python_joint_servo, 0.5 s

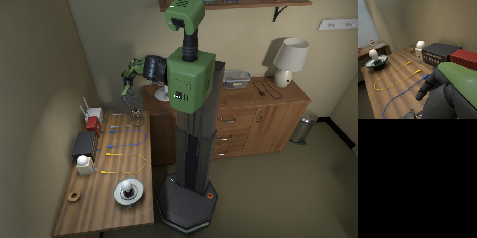R joints -59 44 23 98 86, -101 -485 170, 23 70 -68, 95 -32 0, 27, tips 15 18 124, 15 76 126, 6 44 74, -10 40 66. Torso joints 930. Base. Camera 832 307 1120, -66 -30 -68, -42 91 0
arm.servo_j([-1.035, 0.773, 0.406, 1.713, 1.501])
arm.gripper.move(0.027)
arm.move_thumb(0.015, 0.018, 0.124)
arm.move_index(0.015, 0.076, 0.126)
arm.move_middle(0.006, 0.044, 0.074)
arm.move_ring(-0.010, 0.040, 0.066)
torso.move(0.930)
base.move(0.000, 0.000, 0.000)

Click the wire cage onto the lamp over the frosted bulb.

arm.servo_j([-1.014, 0.752, 0.392, 1.699, 1.509])
arm.gripper.move(0.026)
arm.move_thumb(0.015, 0.019, 0.124)
arm.move_index(0.015, 0.074, 0.126)
arm.move_middle(0.006, 0.043, 0.075)
torso.move(0.928)
